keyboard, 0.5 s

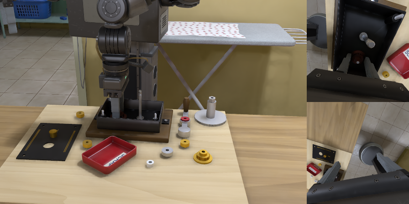R -417 253 1001, 0 100 -1, -48 1 88, 110. L -95 462 856, 0 100 0, -12 0 -99, 41. Base. Camera 1390, 0 45 89, 100 -1 0

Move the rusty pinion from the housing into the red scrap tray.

L> a1 f1 w1 e1 x40
